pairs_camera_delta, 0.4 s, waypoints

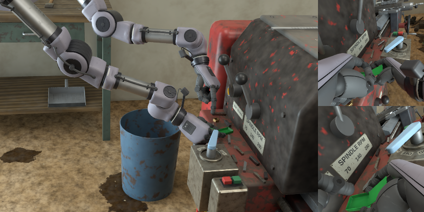R 203 92 1505, 76 26 60, 41 53 -74, 15, tips 16 24 124, 22 65 125, 5 44 66, -12 41 59, -27 39 53. L 138 -4 1529, -33 93 18, -78 -38 50, 0, tips 32 -78 95, 26 -110 122, 5 -40 64, -11 -37 59, -27 -36 55. Base. Camera 744, 6 -90 -44

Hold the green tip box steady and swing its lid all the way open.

R: position x=-1 y=+0 z=+0 grip=-15 thumb thumb_x=+0 thumb_y=+5 thumb_z=-1 index index_x=-1 index_y=-4 index_z=-1 middle middle_x=+0 middle_y=+0 middle_z=+0 ring ring_x=+0 ring_y=+0 ring_z=+0 little little_x=+0 little_y=+0 little_z=+0 | L: position x=-5 y=-29 z=+37 rotation rx=-4.9 ry=+4.2 rz=-7.6 index index_x=+0 index_y=+0 index_z=+0 middle middle_x=+0 middle_y=+0 middle_z=+0 ring ring_x=+0 ring_y=+0 ring_z=+0 little little_x=+0 little_y=+0 little_z=+0 | base forward=+0 left=+0 turn_left=+0.0
